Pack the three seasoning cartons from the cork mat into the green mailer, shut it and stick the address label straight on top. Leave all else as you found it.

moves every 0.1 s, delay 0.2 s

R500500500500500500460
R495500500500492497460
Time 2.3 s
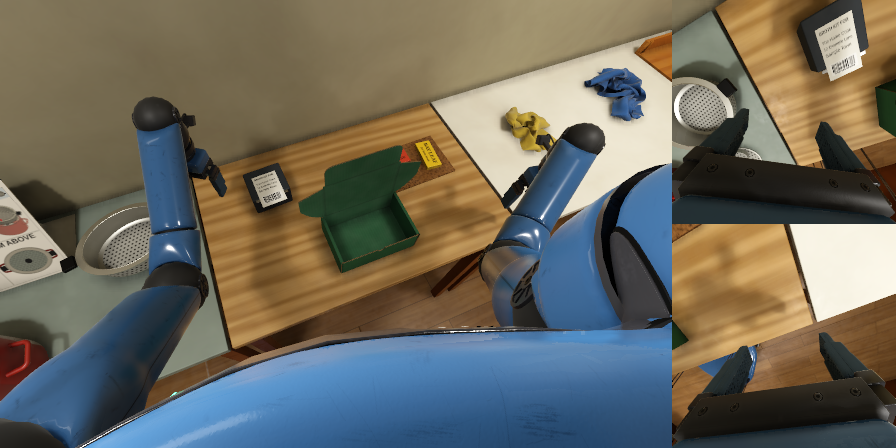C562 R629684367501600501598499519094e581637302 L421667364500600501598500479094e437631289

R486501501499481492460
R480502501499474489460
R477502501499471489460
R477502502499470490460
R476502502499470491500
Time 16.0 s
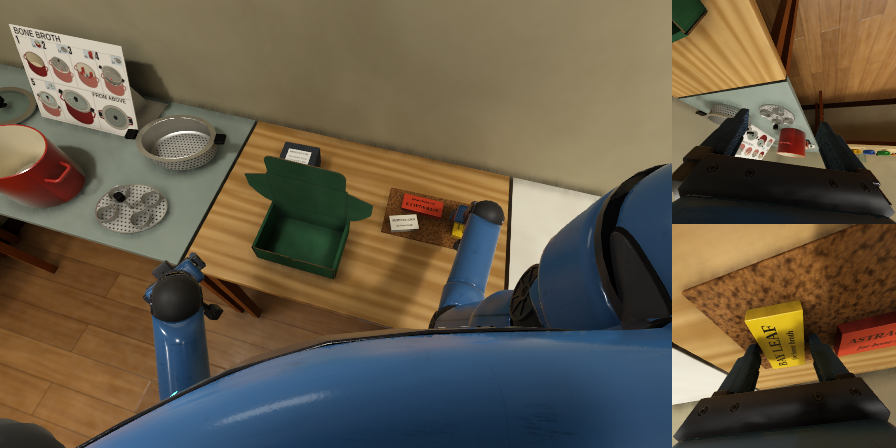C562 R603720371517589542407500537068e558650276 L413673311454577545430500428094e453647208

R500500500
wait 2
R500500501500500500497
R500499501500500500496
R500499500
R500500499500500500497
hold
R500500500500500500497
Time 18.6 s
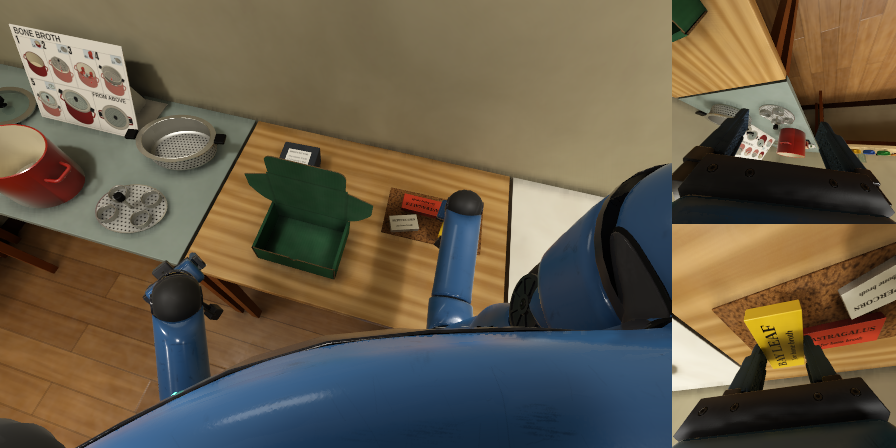C562 R586706361525591532410510542051e553651267 L413673311454577545430500428094e453647208

R453492473498499499500
R452491473498498499500
R451490475
R450490477499498500500
R448490481500497500500
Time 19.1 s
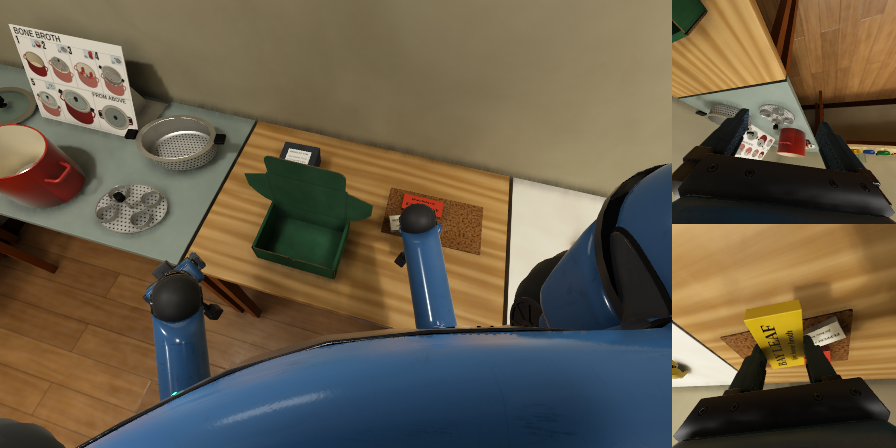C562 R560700347529591528410516541051e553650252 L413673311454577545430500428094e453647208

R447490485500497501500
R446491490500497502500
R445492495501496502500
R443493500502496503500
R442494505503496503500
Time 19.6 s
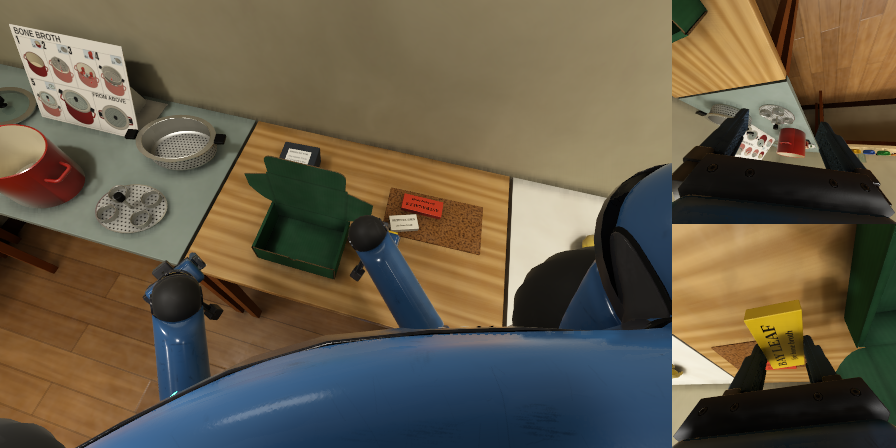C562 R532695339527591531408515536051e559650252 L413673311454577545430500428094e453647208

R443495509503497503500
R443497512503497504500
R444498515503497505500
R445499516503497505500
R445499517504497505500
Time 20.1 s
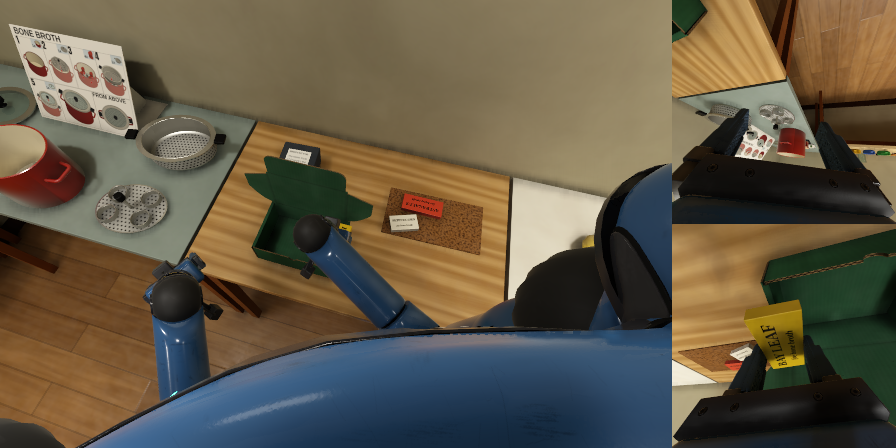C562 R505692342521590537406509532051e550651266 L413673311454577545430500428094e453647208

R449499516504497504500
R468499510503498503500
hold
R500500500
hold
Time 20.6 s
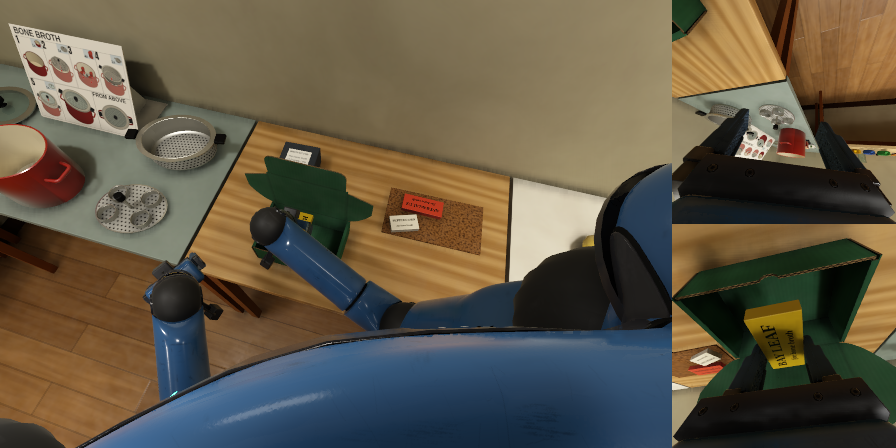C562 R479692349513589544404501528051e535648276 L413673311454577545430500428094e454647208

hold
hold
R502510507
R504521513
R504527512
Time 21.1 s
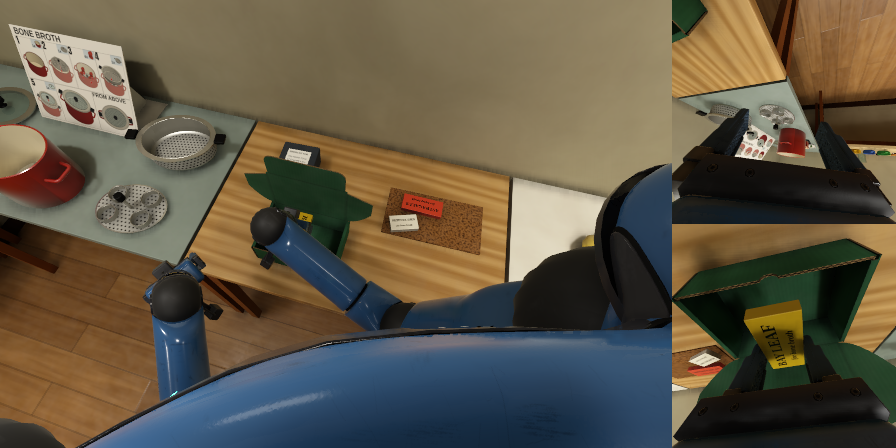C562 R479692350513589544404500528051e535648277 L413673311454577545430500428094e453647208

R503528508
R502530505
R501530503
R501530502
R501529502
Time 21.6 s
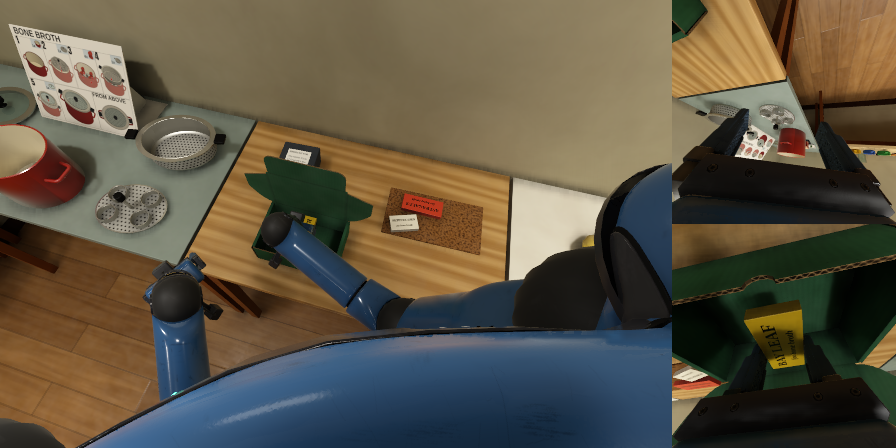C562 R480708355513589544404500528051e534648278 L413673311454577545430500428094e453647208

R500523501
R500515500
R500507500
hold
hold
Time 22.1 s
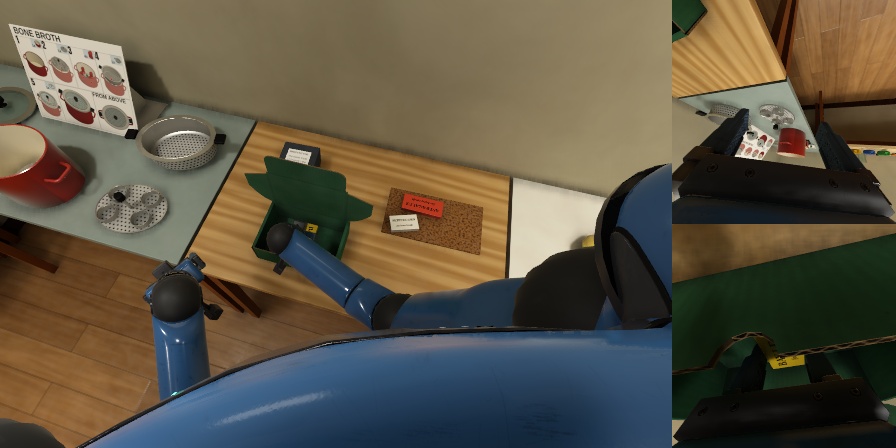C562 R481720356513589544404500528051e532647280 L413673311454577545430500428094e453647208

hold
R501500499500500500512
hold
hold
hold
hold
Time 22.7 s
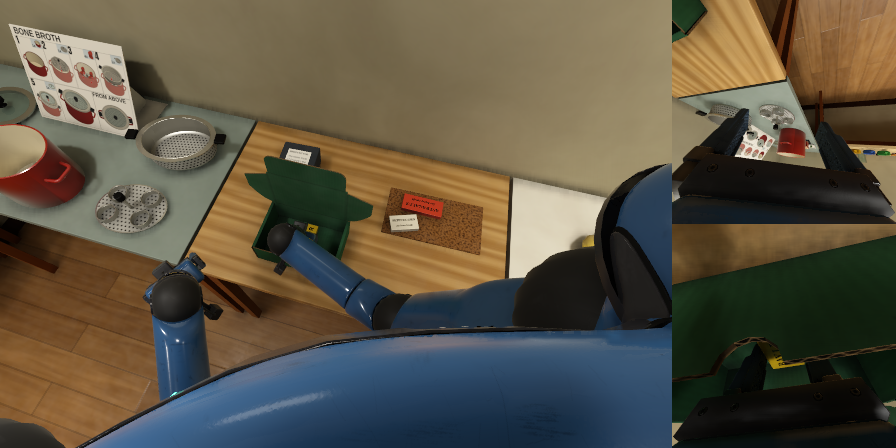C562 R481720356513589544404500528051e533647280 L413673311454577545430500428094e453647208

hold
R499497500
R499484498
R499468495
R498456491
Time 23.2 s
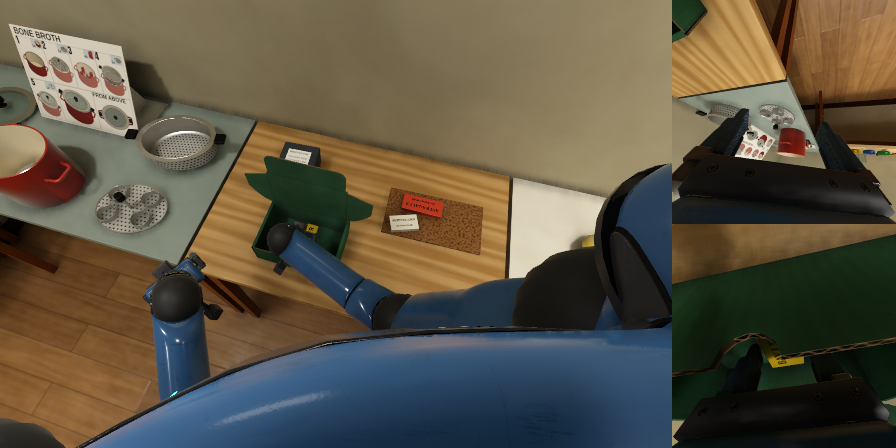C562 R481719355513589544404500528063e533647280 L413673311454577545430500428094e453647208

R499451488499499500500
R509456484497490502500
R520465482495481503500
R535478481494476502500
R545488482494475501500
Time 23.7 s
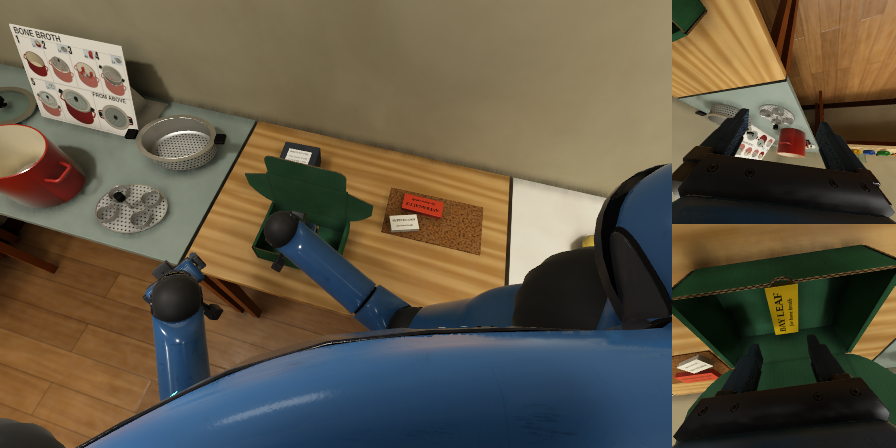C562 R483696349506590542402498518063e539649275 L413673311454577545430500428094e454647208

R550495484495474499500
R551497487496473499500
R549499492496472499500
R547501497496472499500
R545502503496472499500
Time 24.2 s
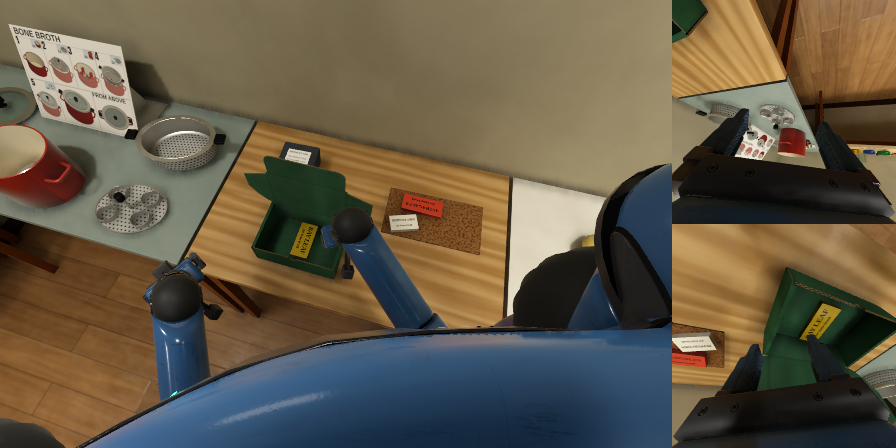C562 R507691341487594531405497469063e556651258 L412673311454577545430500428094e453647208

R543504507497471500500
R541505514498470502500
R541507520499470504500
R540509526501469505500
R538510531503469506500
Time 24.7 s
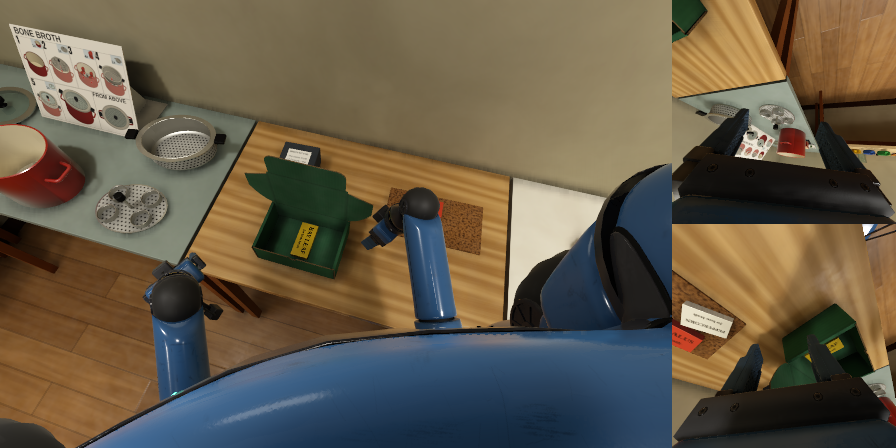C562 R529692343473595516431493428063e553651256 L413673311454577545430500428094e453647209

R536510534504470508500
R535511536506470510500
R533512537508471511500
R529510534509474510500
R518506520506484506500
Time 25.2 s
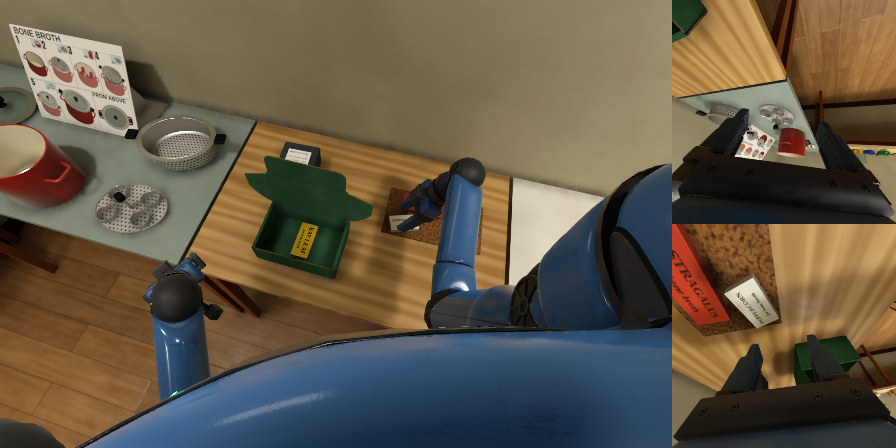C562 R551698362452588499488493401063e557649282 L413673311454577545430500428094e453647208

R506502506502494502500
hold
hold
hold
hold
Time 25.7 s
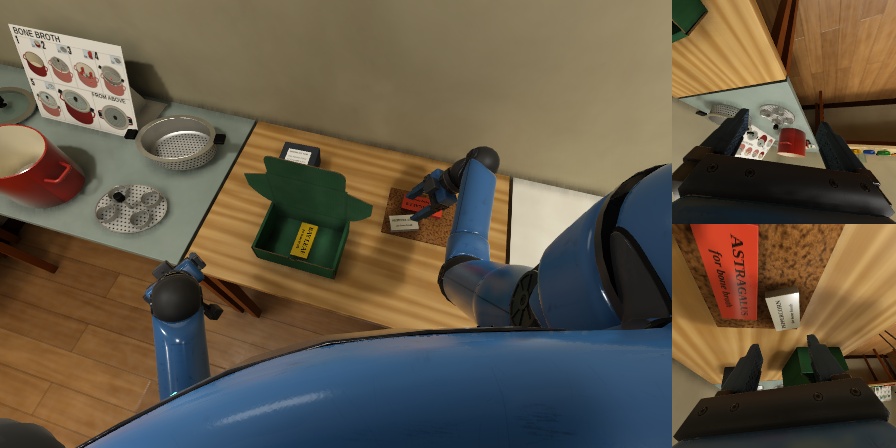C562 R558701370445584495509500400063e564643298 L413673311454577545430500428094e453647208

R497512498501501500503
R493524495
R491528493500501500500
R492526494
R493523496500501499500
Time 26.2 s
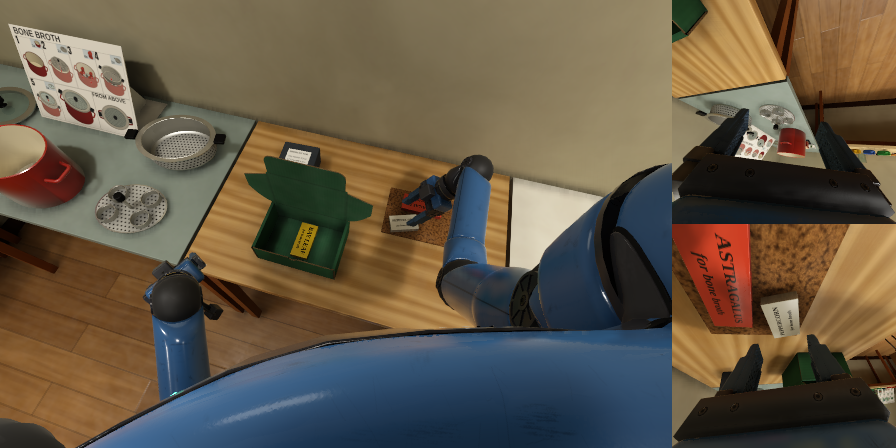C562 R555707368445584496508500400066e563644296 L413673311454577545430500428094e453647208

R496520499
R498516500
R499511500
R500505500
hold
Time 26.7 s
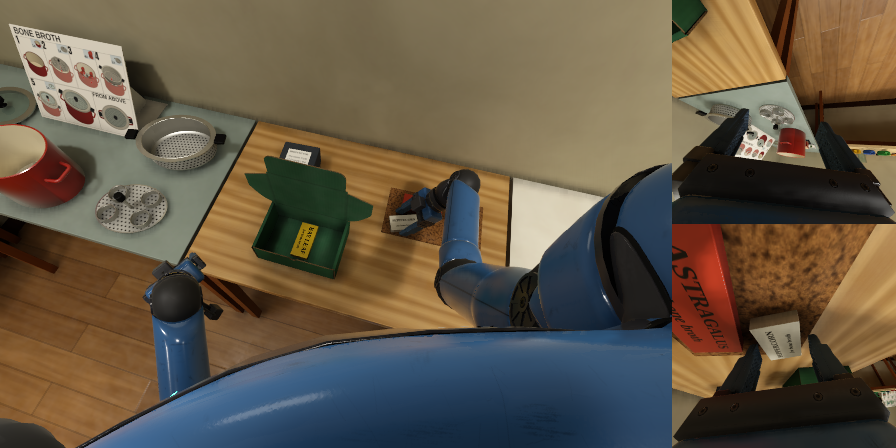C562 R553719367446584496507500400066e562644296 L413673311454577545430500428094e453647208

hold
hold
R500500500500500500497
R500500500500500500496
hold
hold
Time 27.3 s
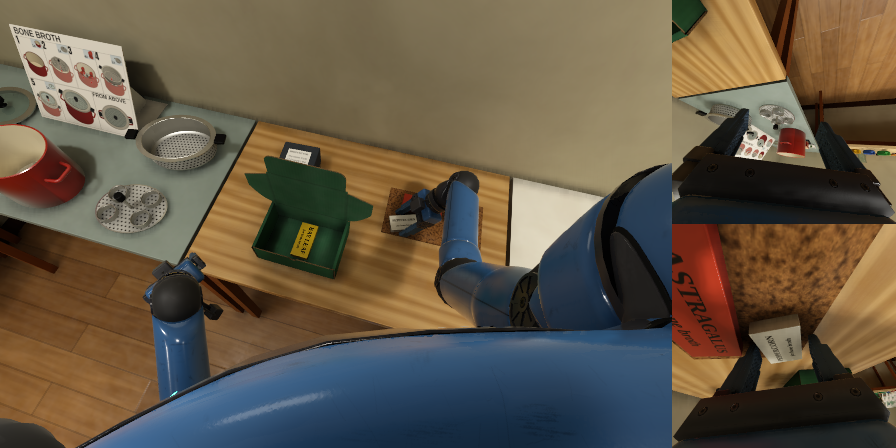C562 R553719367446584496507500400066e563644297 L413673311454577545430500428094e453647208

hold
R500500500500500500497
hold
R500500500500500500497
hold
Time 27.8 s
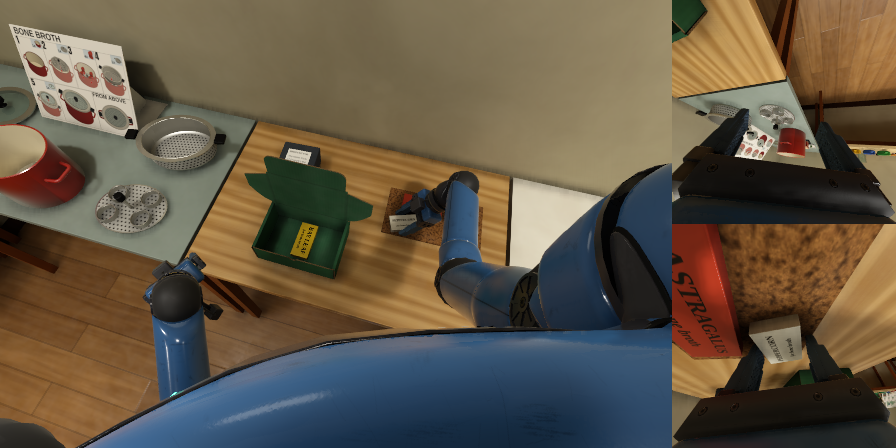C562 R553719367446584496507500400059e563644297 L413673311454577545430500428094e453647208

R500499500500500500497
hold
R500500500500500500497
hold
R500500500500500500497
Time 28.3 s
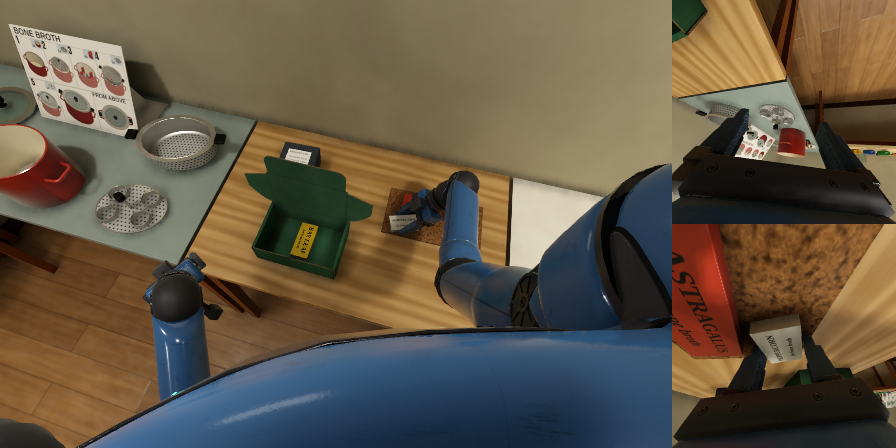C562 R553719367446584496507500400050e563644297 L413673311454577545430500428094e453647208

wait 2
R500497499
R499485498499502500500
R498472496497506499500
R492470486492515496500
R485474474488522494500
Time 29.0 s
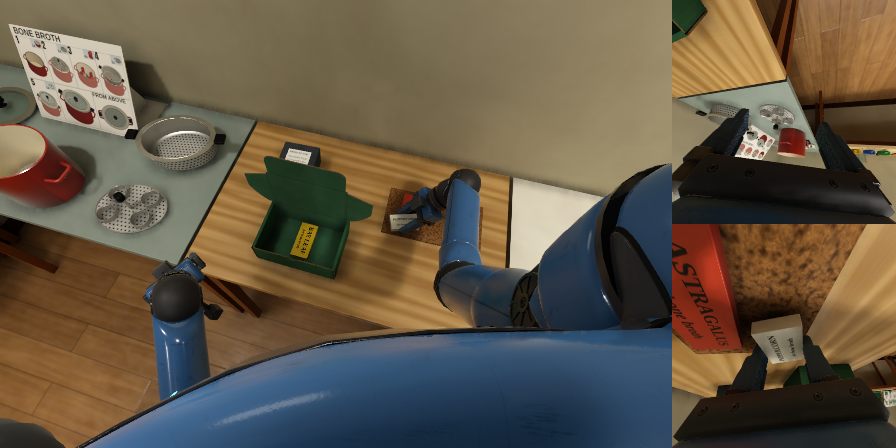C562 R553717367446584497505499400049e562645295 L413673311454577545430500428094e453647208

R478478466489525493500
R473481463492525494500
R469482463494526494500
R466483466497527494500
R463484473499527495500
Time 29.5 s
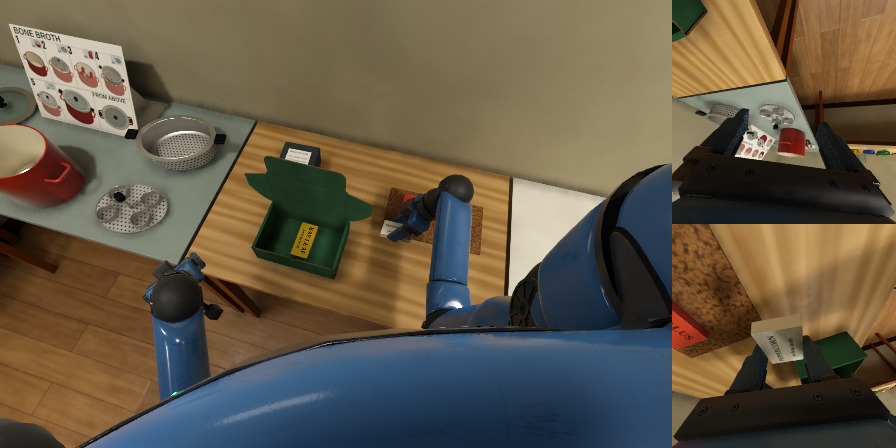C562 R543702351456590503462485409049e555650274 L413673311454577545430500428094e453647208

R461484480501528496500
R460485489503528496500
R460488496504527497500
R460491502505526498500
R460493506505526498500
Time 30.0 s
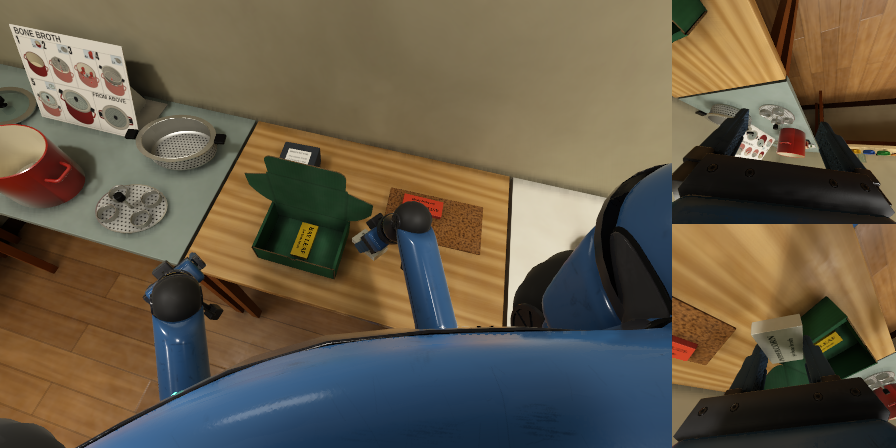C562 R524694340471593522423491436049e555650250 L413673311454577545430500428094e453647209

R459496509506527498500
R456498511507528499500
R453499512507528499500
R452501512508529499500
R452502513509529500500
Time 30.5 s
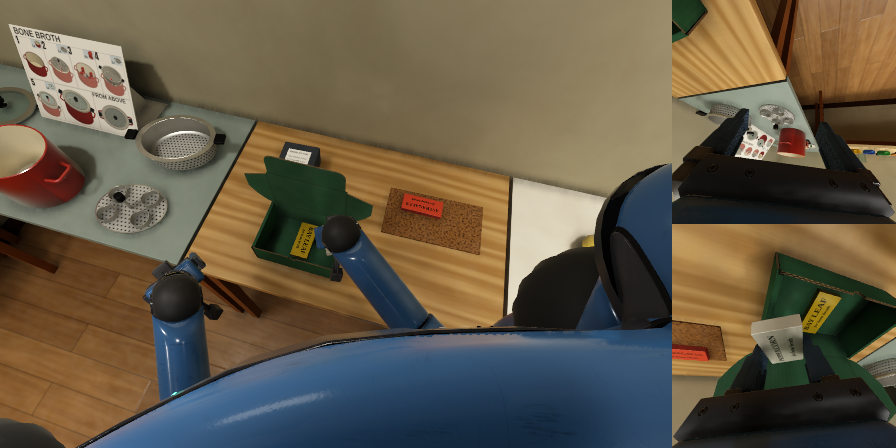C562 R499691344494590543401500486049e557651258 L413673311454577545430500428094e453647208

R456502511508527500500
R473501506505517500500
hold
hold
hold
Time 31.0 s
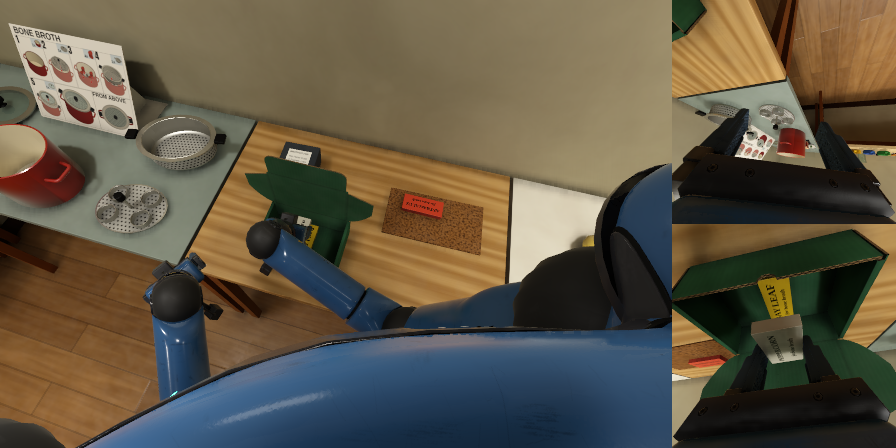C562 R479692349516584552404501528049e536649274 L413673311454577545430500428094e454647208

hold
hold
R501508507
R504517514
R505522513
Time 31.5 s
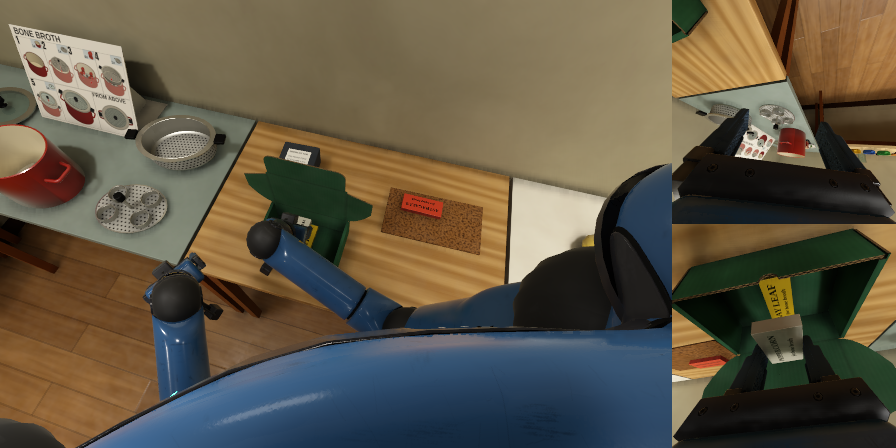C562 R479692349516584552404500528049e536649275 L412673311454577545430500428094e453647208

R504524509
R502525506
R501526503
R501526502
R501525502
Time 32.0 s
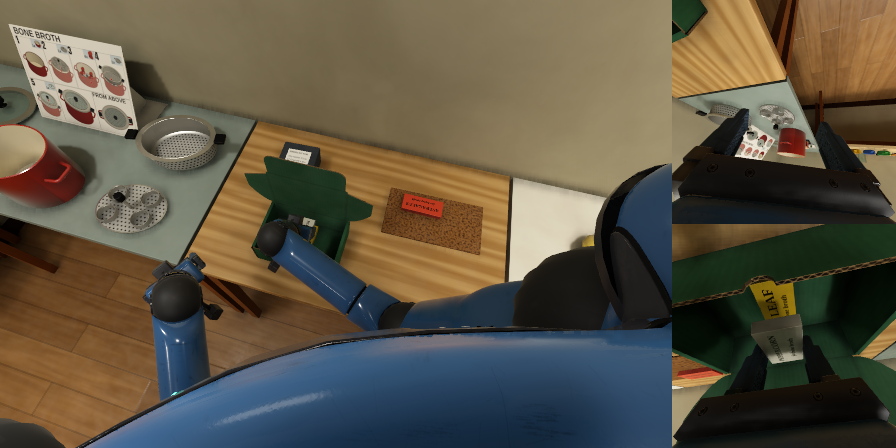C562 R480705355516584552404501529049e535648277 L413673311454577545430500428094e453647208

R500519502
R500511501
R500505500
R500501499
hold
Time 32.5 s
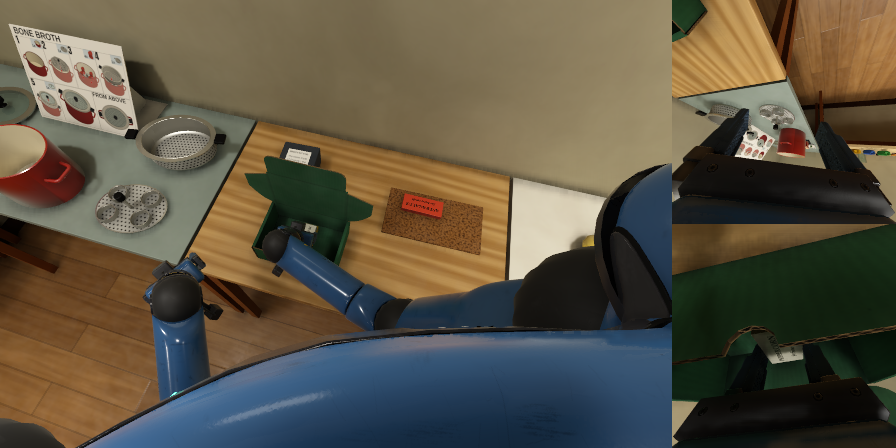C562 R481716356516584552404500528049e533648278 L413673311454577545430500428094e453647208

hold
R500500500500500500523
hold
hold
hold
hold
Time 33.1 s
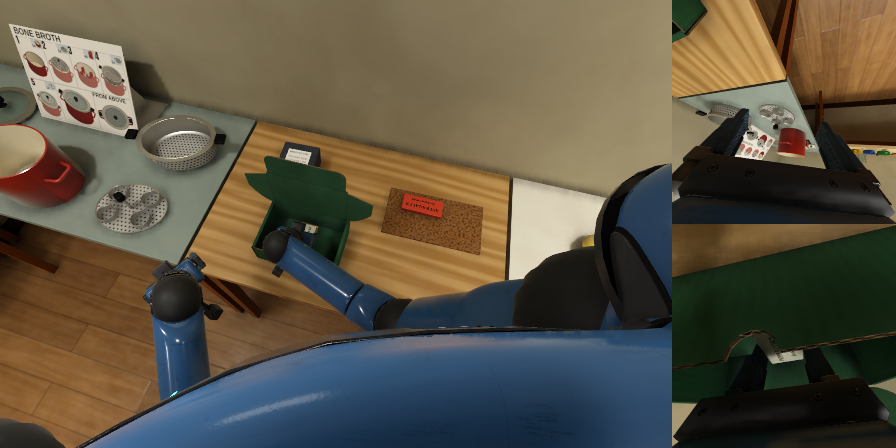C562 R481716356516584552404500528053e533648278 L413673311454577545430500428094e453647208

hold
R500497499
R500484497
R499470494
R498460489
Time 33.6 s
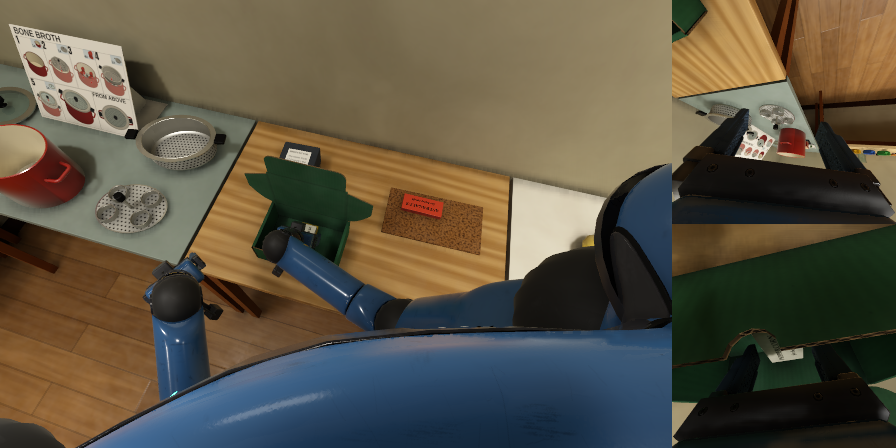C562 R481716356516584552404500528072e533648278 L413673311454577545430500428094e453647208

R500456485499498501500
R515465482495492502500
R533478482492487503500
R545490485492485502500
R550496489494485501500
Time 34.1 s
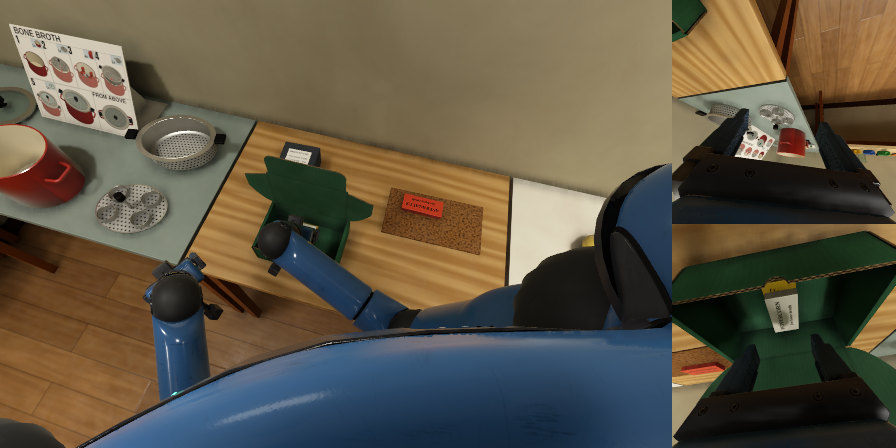C562 R483696349511586550403499523072e541650272 L413673311454577545430500428094e454647208

R551500493496486500500
R551501496497485499500
R550502501497484499500
R550503504497483499500
R549503508498482499500
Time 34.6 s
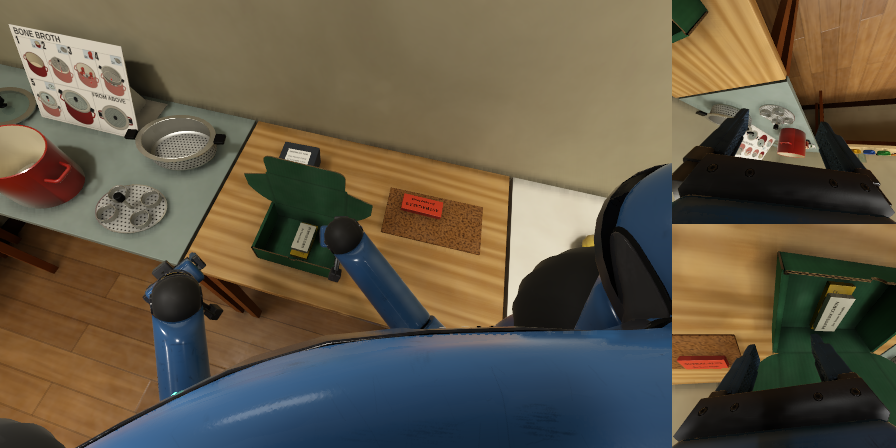C562 R509693344496591542400498495072e558650256 L412673311454577545430500428094e453647208

R548504512499480498500
R547504518499479499500
R545504522499478499500
R543504526500477500500
R541505529501476501500
